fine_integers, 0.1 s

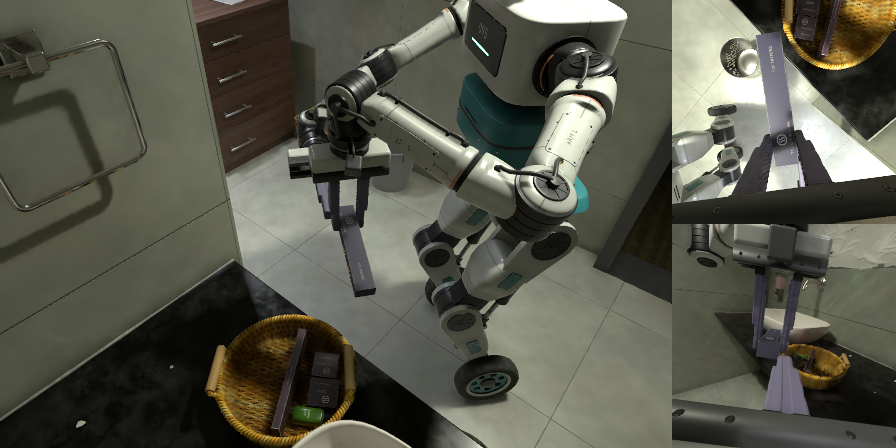R 497 252 171, -7 98 -17, 100 7 0, 0. L 467 299 183, 0 -6 -100, 100 8 -1, 35. Camera 556 939 746, -8 -75 -66, -99 11 0
49732,25200,17091,-12828,-13709,-10747,0,46696,29932,18297,21019,22835,-712,3474

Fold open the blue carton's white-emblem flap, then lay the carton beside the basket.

50003,25224,17093,-12787,-13724,-10718,0,46794,30024,18298,20957,22882,-654,3189
